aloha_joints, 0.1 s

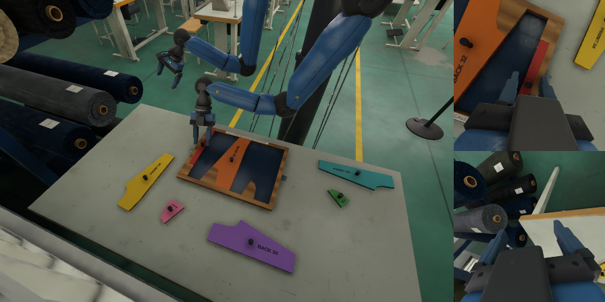R joints 30 -4 126 0 -92 125, 437 -422 128, 43 -25 -87, -33 85 -41, 94. L joints -47 14 88 -33 -103 88, 458 -17 45, 35 40 -85, 75 -67 0, 42. Torso joints 706. Base. Camera 680 545 684, -34 -55 -76, -85 53 -1
[-0.821, 0.236, 1.537, -0.576, -1.792, 1.539, 0.45, 0.522, -0.071, 2.196, -0.003, -1.604, 2.179, 1.00, 0.706, 0.000, 0.000, 0.000]

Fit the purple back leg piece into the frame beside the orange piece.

[-0.798, 0.220, 1.609, -0.583, -1.827, 1.488, 0.45, 0.521, -0.071, 2.197, -0.004, -1.605, 2.179, 1.00, 0.706, 0.000, 0.000, 0.000]
